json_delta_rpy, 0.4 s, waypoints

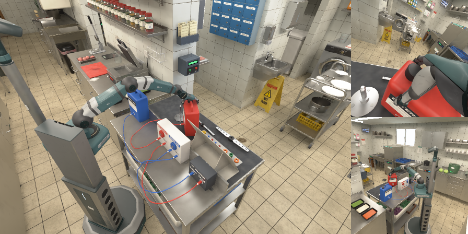R 674 -481 232, 25 11 -96, 51 -86 4, 96, tips 15 -7 123, 22 116 117, 6 113 122. Base. Camera -555 -802 1138, 72 26 -64, 34 -94 1

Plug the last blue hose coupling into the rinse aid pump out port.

{"arm": {"position": {"x": -6.6, "y": 8.8, "z": -7.2}, "rotation": {"roll": 0.8, "pitch": 1.6, "yaw": 0.6}, "grip": 0.96, "thumb": {"thumb_x": 4.2, "thumb_y": 32.0, "thumb_z": 2.0}, "index": {"index_x": -2.2, "index_y": -31.8, "index_z": 7.9}, "middle": {"middle_x": -1.5, "middle_y": -22.0, "middle_z": 2.5}}, "base": {"forward": -0.1, "left": 0.0, "turn_left": -0.1}}
